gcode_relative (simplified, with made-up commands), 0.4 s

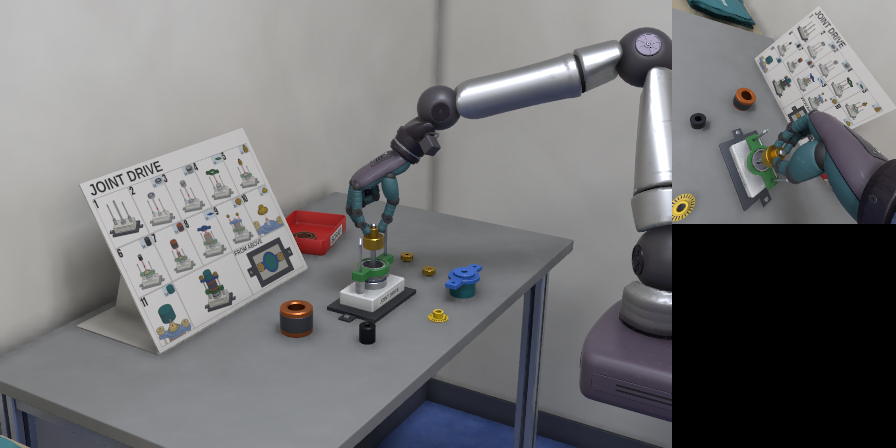R 558 74 146, -1 0 -100, 82 57 -1, 11, tips 15 31 124, 24 58 126, 6 57 125, -11 43 56, -22 41 51. Base. Camera -253 1469 749, 50 -79 -35, -84 -54 0

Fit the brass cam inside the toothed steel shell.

G91 G1 X-0.2 Y-0.1 Z-35.5 A0.0 B0.0 C0.0 S0.0
